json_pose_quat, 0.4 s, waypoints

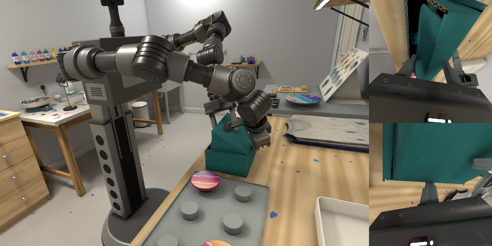R 686 -76 75, -5 49 -87, -58 70 43, 0. L 573 -62 119, 37 -32 -87, 93 5 37, 66. Base. Camera 816 -762 449, -48 80 -37, 87 49 -8
{"right": {"position": [0.686, -0.076, 0.075], "rotation": [0.054, -0.298, 0.919, 0.251], "gripper": 0.000}, "left": {"position": [0.573, -0.062, 0.119], "rotation": [0.251, 0.689, 0.680, 0.018], "gripper": 0.066}, "base": [0.000, 0.000, 0.000]}

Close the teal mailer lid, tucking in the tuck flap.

{"right": {"rotation": [0.053, -0.302, 0.916, 0.256], "gripper": 0.004}, "left": {"position": [0.567, -0.062, 0.109], "rotation": [0.192, 0.687, 0.699, -0.044], "gripper": 0.084}}
